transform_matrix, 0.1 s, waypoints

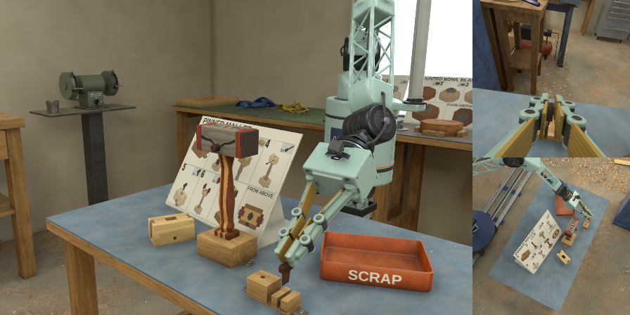R 1092 425 111, 82 -1 -57, 0 -100 1, 11. Base. Camera 1706 853 463, -72 -66 -23, -68 74 0
matrix: 0.570 -0.004 0.821 1.092 0.003 -1.000 -0.007 0.425 0.821 0.006 -0.570 0.111; gripper: 0.011
base: 0.000 0.000 0.000

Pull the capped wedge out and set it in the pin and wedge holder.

matrix: 0.572 0.000 0.820 1.091 0.003 -1.000 -0.002 0.425 0.820 0.004 -0.572 0.108; gripper: 0.000
base: 0.000 0.000 -0.001
